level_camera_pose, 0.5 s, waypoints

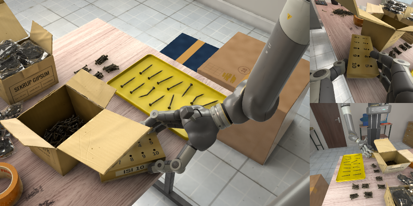R 17 701 520, -85 51 -15, -26 -15 96, 75, tips 0 -47 175, 30 32 176, 0 51 178, -30 48 178. Camera 1487, 3 72 70, 100 -4 0
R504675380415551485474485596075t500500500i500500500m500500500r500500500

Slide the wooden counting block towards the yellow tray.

R511675380422560516509486599060t500523496m500480497r500485498
